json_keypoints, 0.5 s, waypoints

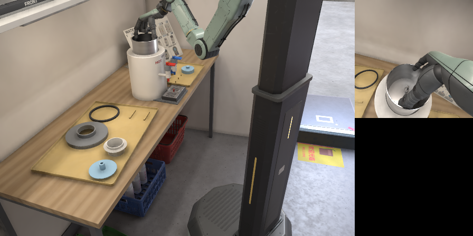R 701 13 1132, -3 34 -94, 97 24 6, 70, tips 26 -10 148, 26 106 151, 8 52 90, -13 48 80. Base. Camera -609 1018 1683, 61 -57 -55, -70 -71 -4
{"arm": {"points": [704.2, -27.5, 1245.2, 657.4, 2.5, 1129.7, 744.7, 24.3, 1135.2], "thumb": [25.9, -9.9, 147.9], "index": [25.7, 106.4, 151.4], "middle": [8.1, 52.2, 89.8], "ring": [-13.4, 48.2, 79.6]}, "base": [0.0, 0.0, 0.000]}

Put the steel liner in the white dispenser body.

{"arm": {"points": [704.0, -28.2, 1233.6, 644.2, -1.3, 1117.3, 757.6, 26.9, 1124.4], "thumb": [26.1, -28.7, 140.9], "index": [26.3, 123.6, 148.1], "middle": [8.0, 52.2, 89.9], "ring": [-13.4, 48.5, 79.6]}}
